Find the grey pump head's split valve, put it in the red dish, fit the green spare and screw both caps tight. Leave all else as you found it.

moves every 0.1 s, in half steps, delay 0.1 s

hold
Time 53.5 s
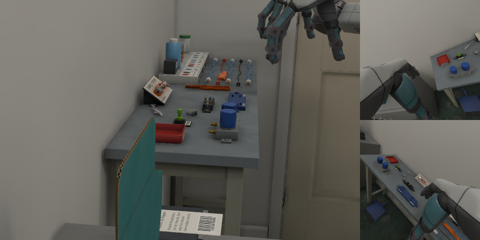C515 R584556697500600500402500482119t521486652i530630654m506630655e639552801 L568548553500600500598500519119t522514652i530370654m506370654e670551494

hold
Li501500500m501500500
Li503500500m502500500
Lm503500500
Li503499500
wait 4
B505500500
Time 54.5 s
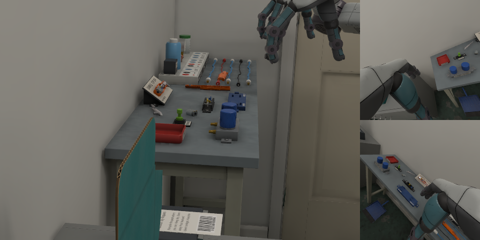C515 R584556697500600500402500482119t521486652i530630654m506630655e639552801 L568548553500600500598500519119t522514652i534370653m509370654e670551494

B518500500
B534500500
B546500500
B549500500
B543500500
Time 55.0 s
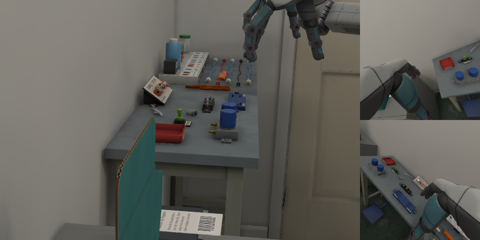C515 R566556694500600500402501482119t521486652i530630654m506630655e622552798 L550549550500600500598500519119t522514652i534370654m509370654e653551491

B528500500
hold
hold
hold
hold
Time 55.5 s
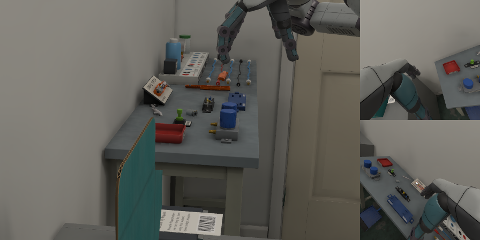C515 R560555693500600500402500482119t521486652i530630654m506630655e615552797 L544547548500600500598500519119t522514652i534370654m509370654e646551490

hold
hold
hold
hold
hold
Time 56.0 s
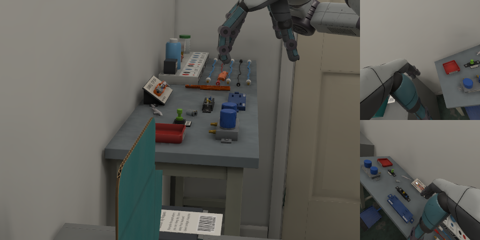C515 R560556693500600500402500482119t521486652i530630654m506630655e615552797 L544548548500600500598500519119t522514652i534370654m509370654e646551490

hold
L495510518500522500500t500499500i500501500m500501500
L493518538500548500500t500496501i500504501m500504500
L492528555499574498500t500493501i500507501m500508500
L490532563500594500500t500491501i500510501m500510500
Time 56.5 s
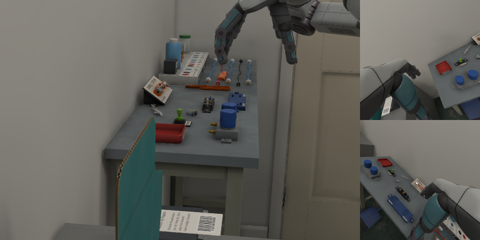C515 R560556693500600500402500482119t521486652i530630654m506630655e615552797 L543551555500600499599500488116t522510653i534374654m509374654e645554490

L488532564502604499500t500489500i500511500m500511500e472534520
L488528560502606499500t500489500i500510500m500511500e455528531
L488528555502606499500t499489500i500510500m500511500e440526543
L489528554502606499500t499489500i500510500m500511500e426524556
L489524554502606499500t500489500i500511500m500511500e417516567
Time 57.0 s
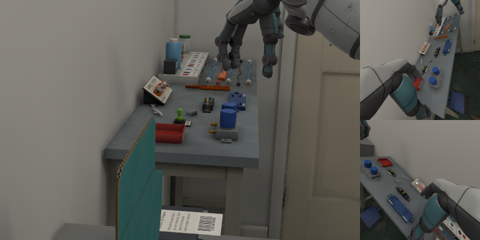C515 R560556693500600500402500482119t521486652i530630654m506630655e615552797 L540559571500600499548499412082t521494653i534391655m509391654e632561500

L491524553502606499500t500489500i500511500m500511500e410510578
L491526553501606497500t501500500i500500499m500501500e408498587
L489524554499608498500t500492500i500504500m500504500e420456576
L489524554499608498500t500501500i500501500m500501500e432410564
L491522553499604498500t500496500i500505500m500505500e439394565
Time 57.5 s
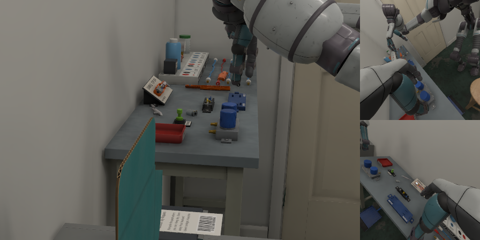C515 R559556693500600500402500482119t521486652i530630654m506630655e615552796 L537566585499600500454500411063t521483653i534400655m509400655e611554519

L492522548499592498500i500501500m500501500e447406566
L492520543499580498500t501485499i499507500m500507499e458414564
L493518542497574499500t500499500i500502500m500502500e464398567
L493520545498574501500t500499500e472382572
L493520549498576501500e475378587
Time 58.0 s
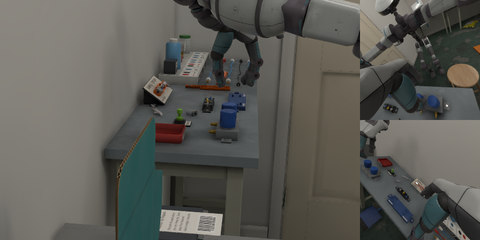C515 R559555693500600500402500482119t521486652i530630654m506630655e615552796 L535571597500600501405500468054t522479653i533404655m509404654e601527536

L492526548500570500500e477400590
L490518544500560500500t500501500e484428579
L494518532498544501500e485462559
L497510518498524501500e493484530
Le498492511
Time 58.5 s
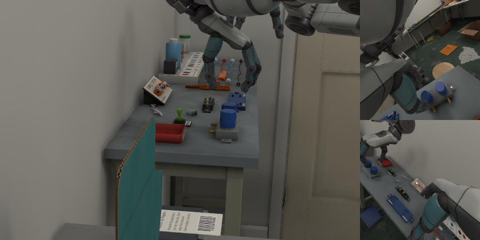C515 R559556693500600500402500482119t521486652i530630654m506630655e615552796 L533576606500600500401500515056t521480653i534403654m509404654e596512554

L500502500
L500500500500500500500
hold
hold
hold
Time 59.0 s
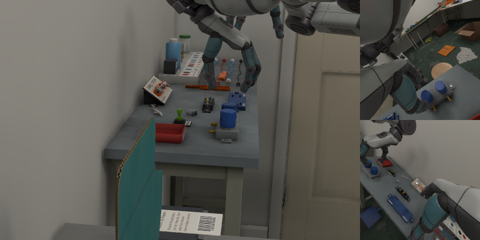C515 R559556693500600500402500482119t521486652i530630654m506630655e615552797 L533576607500600500401500515056t521480653i534403654m509404654e596511554

hold
L502516503t500497500i500503500m500503500
L504532507t500495500i500505500m500505500
L505546508e496518498
L504548507t500496500i500502500m500502500e496518498
L502542503t501488498i500505499m500505498e494520499
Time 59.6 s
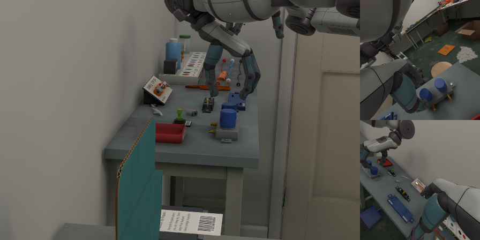C515 R559556693500600500402500482119t521486652i530630654m506630655e615552797 L534583608500600500401500515048t522476653i534408654m509408654e595515554

L500528500t500501500i500501500m500501500e496516498
L500518500t500502500m500499500e501508497
L500510500m500498501
hold
L500500500
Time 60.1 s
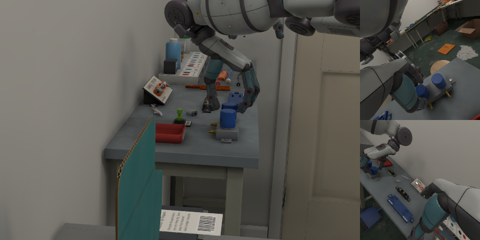C515 R559556693500600500402500482119t521486652i530630654m506630655e615552796 L534590608500600500401500515045t522475653i534409654m509409654e595518554

L500502500
hold
hold
hold
hold
Le497520492
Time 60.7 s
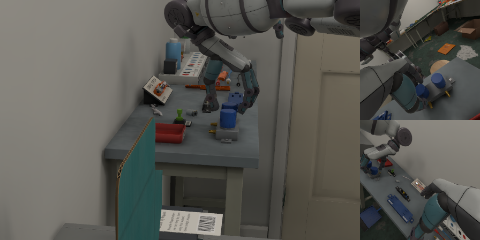C515 R559556693500600500402500482119t521486652i530630654m506630655e615552796 L534590608500600500401500515046t522475653i534409654m509409654e595518554

Le497532488
Lt500499500i500501500m500501500e497538488
Lt500495500i500504500m500504500
Li500505500m500505500
Li500505500m500505500
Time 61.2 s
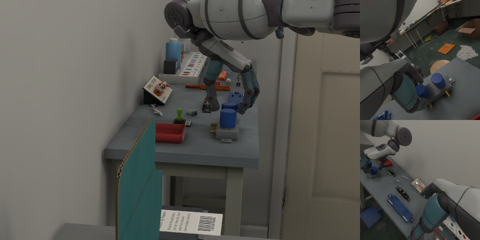C515 R559556693500600500402500482119t521486652i530630654m506630655e615552796 L534590608500600500401500515041t522473653i534411654m509411654e594524551

L503498501t500497500i500505500m500505500
Lt500497500i500505500m500505500
Li500505500m500505500
Lt500496500i500499500m500505500
Lt500498500i500502500m500501500
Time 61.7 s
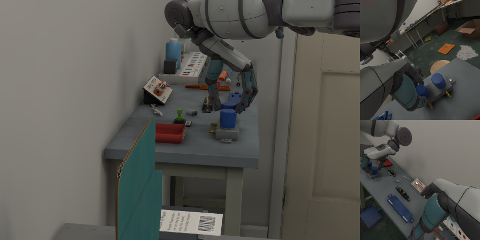C515 R560556693500600500402500482119t521486652i530630654m506630655e615552797 L535589608500600500401500515031t522469653i534417655m509419655e594524551

Lt501486497i499508498m500506498
Lt502477493i498514496m500510495
hold
Lt502477494i498513497m499511496
L500500500500494500500
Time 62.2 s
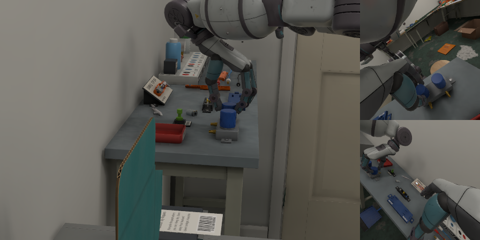C515 R559556693500600500402500482119t521486652i530630654m506630655e615552797 L535590608500600500401500515027t521467653i534418654m509420654e594524551

L500500500501484502500
L500500500501470502500t503474492i498515495m500512495
L500500500500458500500t505471491i498516495m500514495
L500500500500442500500t507467489i497517495m500516494e513504468
L500500500501428502500t509467489i497516495
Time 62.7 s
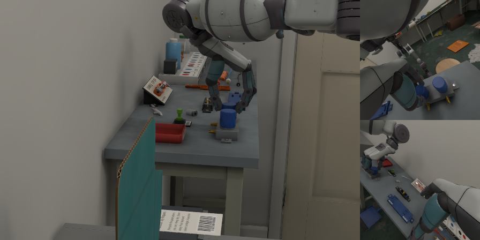C515 R559556693500600500402500482119t521486652i530630654m506630655e615552797 L535590608500600499401500485027t517467653i535420654m509419654e596525547

Re500500500 L500500500503412501500t510467489m499517493e531504433
L500502500503398501500t511467489e545498417
L502502499501392502500
Re501498502 L503502498501390502500e568486402
L503502498503390501500t505466488m499514494e577476404
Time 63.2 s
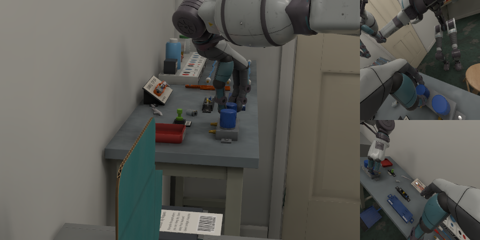C515 R559556693500600500402500482119t521486652i530630654m506630655e616551797 L534589608500600498451498413027t522467653i534420655m509421654e608524526

Re496502498 L503502498503390501500e579458415
L503502498503398501500
L506502498501406502500e567434456
L504502500499416503500
L506504501499424503500e542402507
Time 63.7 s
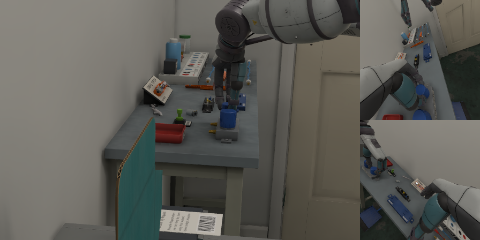C515 R559556693500600500402500482119t521486652i530630654m506630655e615552797 L534589608501600499538499408026t522467653i534419655m509421654e624508513

L506504501499430503500e533384534
L506504501499436503500e524364568
L506504501498448501500
L506504501498458501500e511398581
L504504500497464499500e506440551
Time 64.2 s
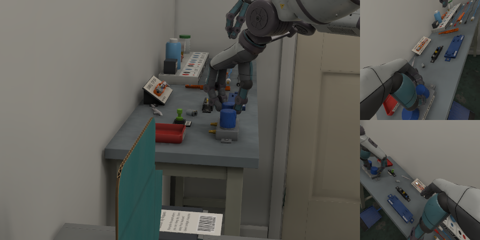C515 R560556693500600500402500482119t521486652i530630654m506630655e615552797 L534589608500600501580500440026t521467653i534419655m509421654e631479527

L504504500497466499500e502476522
L503504501497464499500e499490510
L504504502498464501500e496496509
L504504502497454499500e492506503
L504504502497444499500e483526492
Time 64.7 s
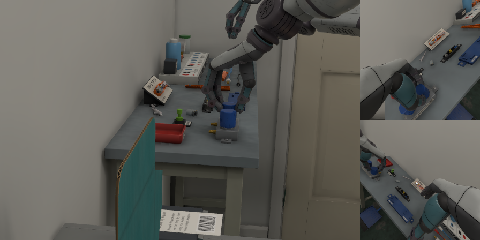C515 R560556693500600500402500482119t521486652i530630654m506630655e615552797 L535589608501600501596500472026t521466653i534419655m509420654e630477530

L502504503497438502500e474542488
L502504503497428502500e461548498
L502504503497414499500e446556513
L500504504497410499500e434572518
L500502504497418499500e434580518
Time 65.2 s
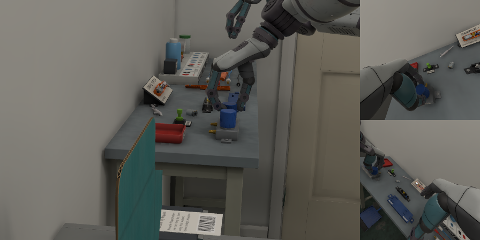C515 R560556693500600500402500482119t521486652i530630654m506630655e615552797 L535589608500600501591500540026t521466653i534419655m509420654e620490529

L499502503497436499500e445568521
L499502503497466499500
hold
hold
hold
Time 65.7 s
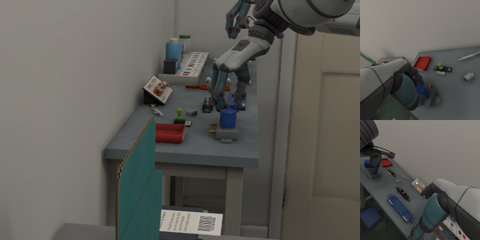C515 R560555693500600500402500482119t521486652i530630654m506630655e615552797 L535589608499600501576500566026t522466653i534419655m509420654e613499532

Lt504480495i498511497m500509497
Lt501497500i500502500m500502500
Lt500501500i500499500m500499500
L498504501499504498500
L498504501499516498500i500499500m500499500
L499502503499534498500t500500499i500499500m500499500e513530461
L500500500500554500500t500503500i500496500m500496500e525552435
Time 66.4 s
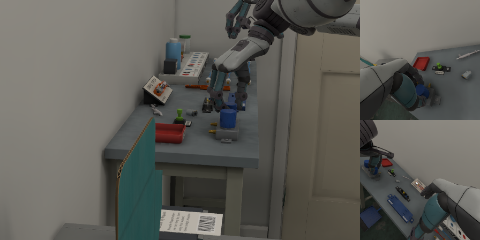C515 R560556693500600500402500482119t521486652i530630654m506630655e615552797 L535589608500600500583500556031t521469653i534416655m509418655e614501528

L499500498500568500500t500504500i499495500m500494500
L499498498500582500500i499496500m501494500
L500496500500592500500t500501500i499499500m501497500e552532429
L502496499503590501500e550524440
L501496497503580501500m500501500
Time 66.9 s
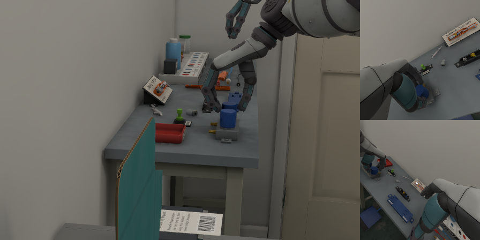C515 R560556693500600500402500482119t521486652i530630654m506630655e615552797 L535589608501600499599499487040t521472653i533412655m509412654e625510511

L498496497503574501500
L498498497503570501500
L499500498502566499500e506530484
L499500498502564499500e495550489
L498500501502566499500e488576489
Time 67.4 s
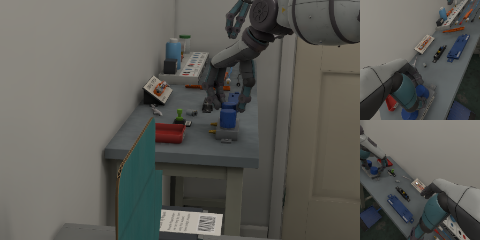C515 R560556693500600500402500482119t521486652i530630654m506630655e615552797 L535588608500600500573500432039t521472653i533412655m509413654e628519505

L499502498502570499500
L499502498500572500500
L500500500500578500500
L501500502499584498500e450544541
L498500501501590497500
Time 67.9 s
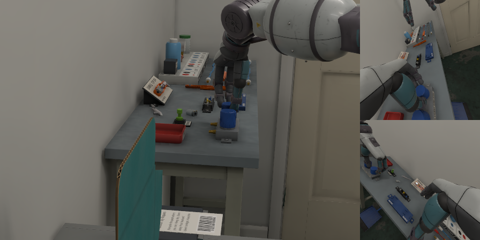C515 R560556693500600500402500482119t521486652i530630654m506630655e615552797 L535588607499600500515500401039t521472653i533412655m509413654e620536509

L498500501499598498500e430524573
L498504501499602498500
L499502503499604498500e427498594
L499504503497604499500e434486594
L499500503497604499500e441484594
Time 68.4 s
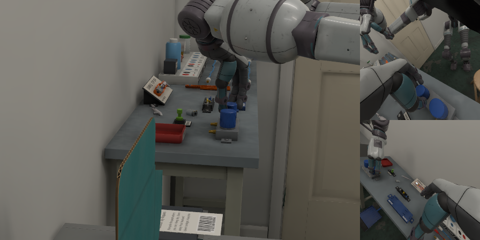C515 R559556693500600500402500482119t521486652i530630654m506630655e615552796 L534589607499600501431500427039t521472653i533412655m509413654e604539529

L499502503496604498500e448474594
L499500503496602498500e459430592
L501502502494594499500e474402583
Re504494502 L500498500496580500500e486404568
L501498497497554499500e494434546
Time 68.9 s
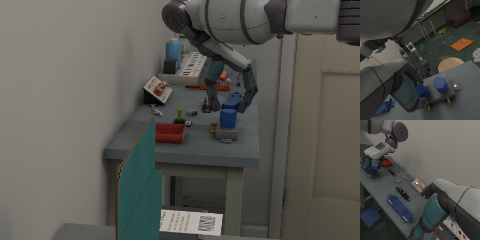C515 R559556693500600500402500482119t521486652i530630654m506630655e616551797 L534589608500600501400500504039t521472653i533412655m509413654e595523549

L501502497497524499500
hold
hold
Lt500501501i500502500
Lt500497501i500505500m500504500
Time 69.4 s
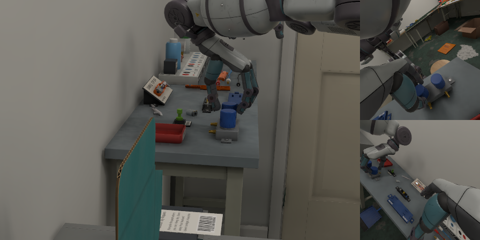C515 R559556693500600500402500482119t521486652i530630654m506630655e616551797 L534589608500600500401500515039t521472653i533413655m509413654e595520552

Lt500496500i500506500m500505500
Lt500494500i500506500m500505500
L500500500t500494500i500502500m500505500
Lt500499500i500502500m500501500
L500500500500498500500t501492498i500506498m500503498
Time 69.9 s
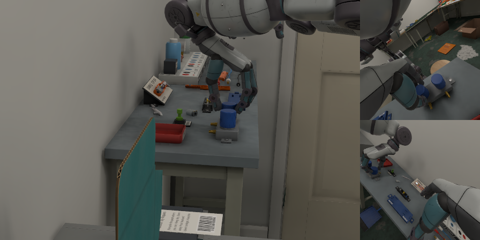C515 R560556693500600500402500482119t521486652i530630654m506630655e616551797 L535589608500600500401500515031t521469654i533417655m509418655e595520552

L500500500500486500500t502484496i499510497m499507497
L500500500500470500500t502478493i499512496m499510496e504502488
L499500498500450500500t502479494
Re500498500 L499498498500434500500t503479494i498512497m500510497e516502462
L500498500501416502500
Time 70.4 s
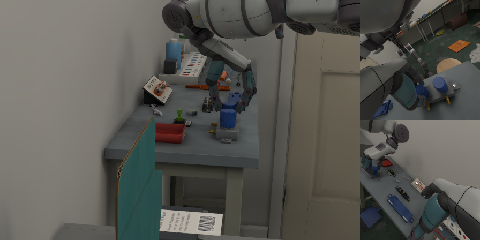C515 R559556693500600500402500482119t521486652i530630654m506630655e616551797 L534589608500600499402500481027t520467653i534419655m509419654e597521547

L502498499501404502500e537494427
Re496508498 L501498497503398501500
L502498499503398501500e555510404
L502500499503398501500
L501498497501398502500e569488411
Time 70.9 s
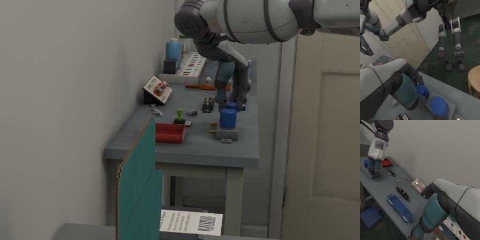C515 R559555693500600500402500482119t521486652i530630654m506630655e616551797 L534589608501600499454499411028t521467653i534419655m509419654e609521526

L502498499501398502500e573460425
L502500499502398503500
L502500499502406503500e565428461
L503500498502414503500
L502500499499424503500e544396513
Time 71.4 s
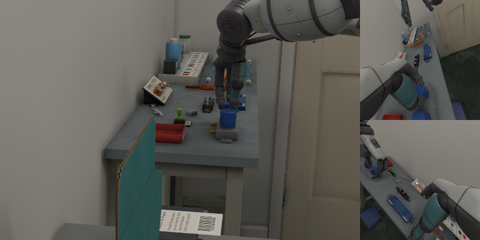C515 R560556693500600500402500482119t521486652i530630654m506630655e615552797 L534589608501600500539500408028t521467653i534419655m509419654e625505514

L502500499499438503500e531390537
L502500499498446501500
L502500499498450501500
L503500498498454501500e513408570
L503500498498460501500e509452537
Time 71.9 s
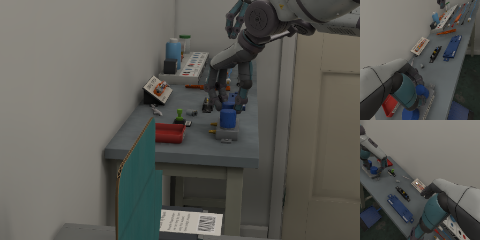C515 R559556693500600500402500482119t521486652i530630654m506630655e615552797 L534589608500600501579500438028t521467653i534419655m509419654e631478528

L502502496498464501500e503484512
L502502496498466501500e502494506
L502500499497466499500e499496506
L502500499497468499500e497502502
L502502499498462501500e491514494
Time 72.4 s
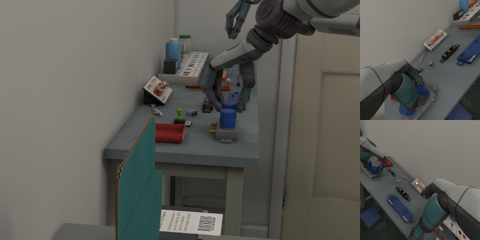C515 R559556693500600500402500482119t521486652i530630654m506630655e615552797 L535589608500600501594500466028t521467653i534419655m509419654e631476530

L502502499498446501500t503480495m499509497e483534485
L502500499497432499500e470552483
L500500500497422499500t504479494i498513496e455570488
L500500500497414499500t503479494e440586498
L500500500498412501500e433592509
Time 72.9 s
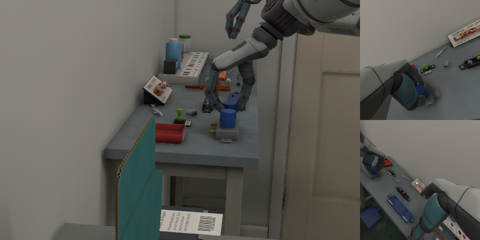C515 R560556693500600500402500482119t521486652i530630654m506630655e615552797 L535589608500600501596499528027t522467653i534419655m509419654e622491526

L501500502497422499500e436584519
L501498502497442499500e452552528
L501500502497470499500
hold
L502498499
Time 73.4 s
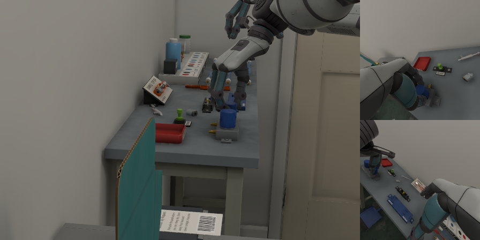C515 R559556693500600500402500482119t521486652i530630654m506630655e615552797 L535589608499600501576500566027t521467653i534419655m509419654e612503530

hold
Lt502488497i499507498m500505498
Lt500499500i500501500m500501500
Lt500501500i500499500m500499500
hold
L500500500500508500500t500500499i500499500m500499500
L500500500500522500500t500501500i500499500m500499500
L502498499500542500500t500504500i500496500m500495500
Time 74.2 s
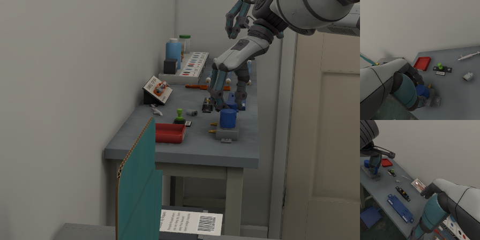C515 R559556693500600500402500482119t521486652i530630654m506630655e615552797 L535589608500600500578500562032t521470653i534417655m509418655e613503528

L502498499500560500500t500504500i499496500e536510449
L502498499502574499500t500502500
L500496500502586499500t500499500e551528430
L499496498502588499500e552520436
L499496498503582501500e544510453
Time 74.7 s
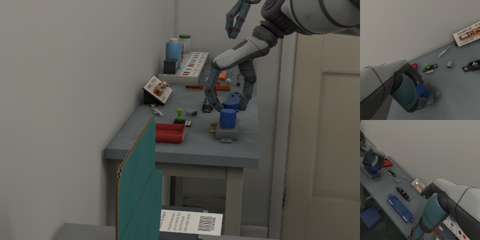C515 R560556693500600500402500482119t521486652i530630654m506630655e615552797 L535588608501600499600500504039t521472653i533413655m509413655e624507514

L500496500504574500500
L499498498504570500500e523524469
L499500498503566501500
L497500499503564501500
L498500501502564499500e493580478
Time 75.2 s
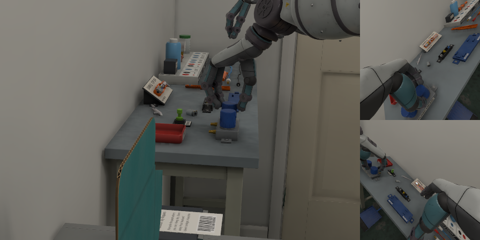C515 R560556693500600500402500482119t521486652i530630654m506630655e615552797 L535588608499600499582500442038t521472653i533413655m509413655e629514506

L500500500502566499500e481596488
L499502498503568498500
L499502498502570496500
L498500501501576497500
L499500503499584498500e448546542
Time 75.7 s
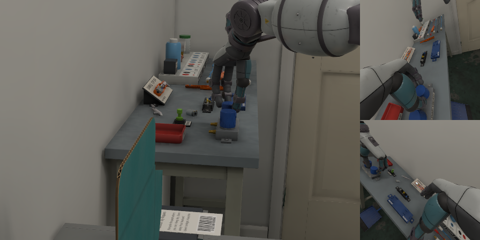C515 R559556693500600500402500482119t521486652i530630654m506630655e615551797 L535587607499600500533500406038t521472653i533413655m509413655e622534507

L498500501501592497500e439536557
L498500501501600497500e429524575
L497500502499604498500
L499502503499604498500e426496596
L499504503498604497500e433482599
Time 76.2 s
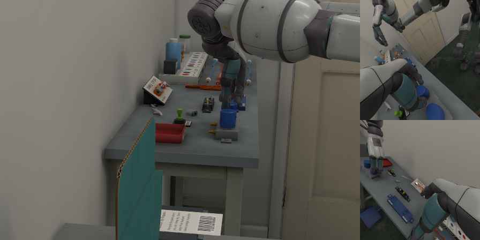C515 R560556693500600500402500482119t521486652i530630654m506630655e615552797 L534588607499600501449500414038t521472653i533413655m509413655e606540526

L499500503496604498500
L500502504496604498500e449464596
L499506503496604500500e464418589
L501500502496596500500e477394580
Re499502498 L503500501494580499500e492410566
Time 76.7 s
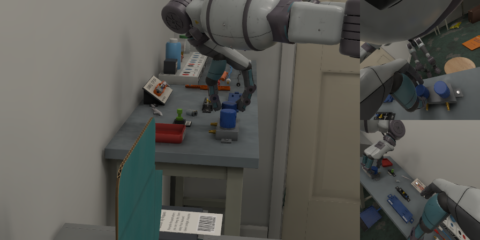C515 R559556693500600500402501482119t521486652i530630654m506630655e615551797 L534589608499600502400499491038t521472653i533413655m509413655e595525548

L502498499497552499500
L499502498497524499500e497482518
L498500497
hold
hold
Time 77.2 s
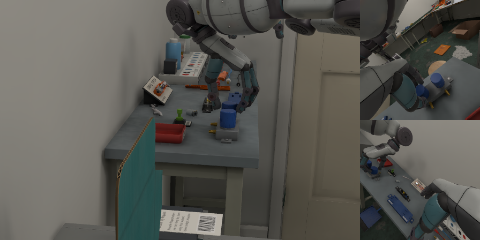C515 R559556693500600500402500482119t521486652i530630654m506630655e615552797 L535589607500600500403500523038t521472653i533413655m509413655e595519553

hold
L498500501t500498500i500504500m500502500
Lt500495500i500507500m500505500
hold
Lt500495500i500507499m500505500
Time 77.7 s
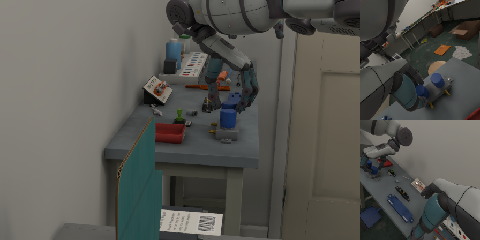C515 R559556693500600500402500482119t521486652i530630654m506630655e615552797 L534589608500600500403500523032t521469653i533417655m509416655e595519553

Lt500499500i500503499m500501500
Lt501492498i500506498m500504498
Lt502483496i499509497m500507497
L500500500500498500500t502478494i498512497m500509496
L500498500500486500500
L500498500500470500500t502479494i498512497m500509497
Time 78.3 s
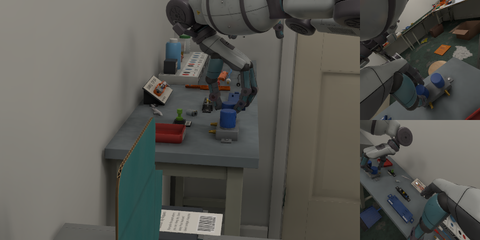C515 R559556693500600500402500482119t521486652i530630654m506630655e615552797 L534589608500600500402500519028t521467653i534419655m509418654e595519553

Re501500502 L500498500500450500500e508504479
L500500500500432500500e513500468
L500498500501414502500
Re499498498 L500500500503402501500e535500428
L502500499503398501500
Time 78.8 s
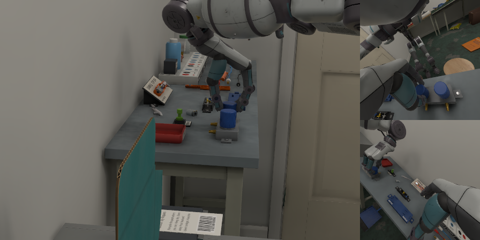C515 R560556693500600500402500482119t521486652i530630654m506630655e616551797 L534589608500600499411499454028t521467653i534419655m509418654e599520542

L500500500501396502500e554514402
L500500500503396501500
L502500499504396502500e568486410
L502500499502396503500
L502500499501396502500e576448433
